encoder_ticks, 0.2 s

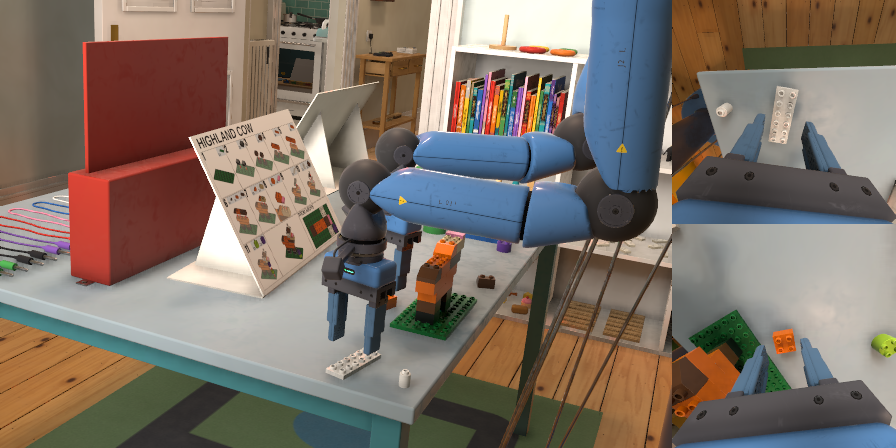R joints -36 8 84 0 -92 142, 407 25 52, 0 0 -100, 96 -27 0, 46. L joints 9 -12 104 0 -92 -109, 355 258 44, 0 0 -100, 98 -17 0, 52. Torso joints 733. Base. Camera -66 1207 520, 42 -86 -29, -89 -46 7
1635,2139,3002,2047,1003,3660,46,2147,1909,3232,2049,1002,811,52,733,0,0,2048

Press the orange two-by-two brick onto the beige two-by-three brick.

1637,2138,2995,2050,1013,3659,46,2147,1908,3232,2049,1004,811,52,733,0,0,2048
